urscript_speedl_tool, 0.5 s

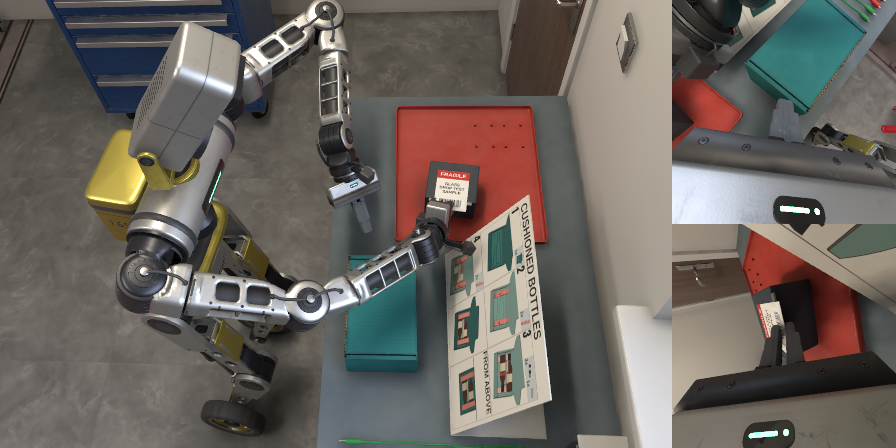R 164 1351 852, 36 52 78, -10 85 -52, 7. L -28 1290 775, 27 77 -58, -90 0 -43, 0. Base. Camera 1438, -6 85 52, 100 7 0

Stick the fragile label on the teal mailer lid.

speedl(in_tool([0.000, 0.000, -0.001, 0.00, 0.00, 0.00]), a=5) # right
rq_move(245) # right
speedl(in_tool([0.000, 0.000, 0.000, 0.00, 0.00, 0.00]), a=5) # left
rq_move(255) # left
set_base([0.000, 0.000, 0.000])
